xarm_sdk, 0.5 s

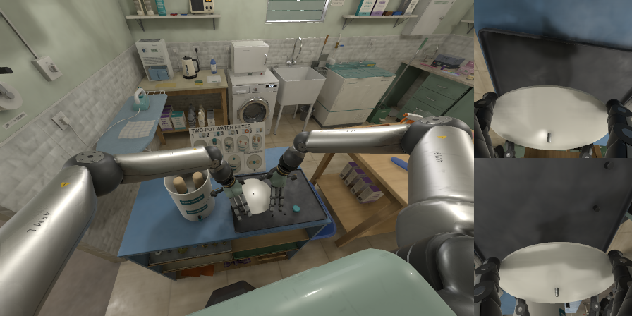R 489 -271 963, 2 33 -94, -100 5 -1, 126, tips 0 -77 145, 23 103 129, 0 76 146, -23 103 129. L 495 -143 957, -2 -33 -94, 100 -6 0, 126, tips 0 77 144, 23 -103 129, 0 -76 146, -23 -103 129. Base. Head -16 46. Camera 134 -25 1619, 67 -19 -72, -27 -96 0
right.set_servo_cartesian([488.6, -271.3, 962.9, -179.5, 19.3, -92.5])
right.set_gripper_position(850)
right.move_thumb(0.0, -76.7, 144.8)
right.move_index(23.0, 102.5, 129.0)
right.move_middle(0.0, 76.1, 145.9)
right.move_ring(-23.0, 102.7, 129.0)
left.set_servo_cartesian([495.0, -142.6, 957.1, 179.9, 19.4, 86.6])
left.set_gripper_position(850)
left.move_thumb(0.0, 77.0, 144.4)
left.move_index(23.0, -102.6, 129.2)
left.move_middle(0.0, -76.5, 145.7)
left.move_ring(-23.0, -102.6, 129.2)
base.move(0.0, 0.0, 0.0)
head.move(-15.8, 46.0)

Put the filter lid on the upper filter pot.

right.set_servo_cartesian([489.5, -264.1, 1074.1, -179.9, 20.0, -92.6])
right.set_gripper_position(811)
right.move_thumb(0.0, -66.7, 147.8)
right.move_index(23.0, 101.8, 129.7)
right.move_middle(0.0, 63.0, 150.0)
right.move_ring(-23.0, 101.9, 129.5)
left.set_servo_cartesian([494.9, -145.8, 1069.2, 180.1, 19.9, 86.7])
left.set_gripper_position(811)
left.move_thumb(0.0, 69.0, 147.5)
left.move_index(23.0, -102.2, 129.4)
left.move_middle(0.0, -59.1, 150.7)
left.move_ring(-23.0, -102.2, 129.4)
base.move(-0.1, 0.0, 0.0)
